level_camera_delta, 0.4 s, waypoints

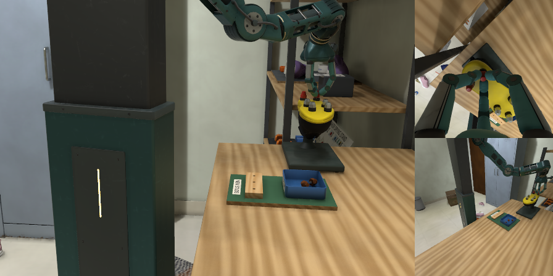R 338 192 1325, 9 100 4, 24 2 -97, 9, tips 0 -14 152, 10 6 151, -11 6 152. Base. Camera 1207, 0 25 97, 100 -1 0

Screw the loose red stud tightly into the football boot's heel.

R499500501509601505491t500510495i489493493m513492492 B500500500
